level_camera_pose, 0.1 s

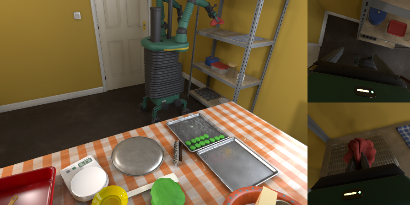R 777 314 2489, 66 67 34, 46 0 -89, 16. L 376 424 2568, 26 96 13, 46 0 -89, 110. Base. Camera 1484, 0 51 86, 100 0 0
R694578872566567534546500411016 L594606892526596513546500411110 B500500500

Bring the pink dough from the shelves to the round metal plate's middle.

R685576864567566534546500411009
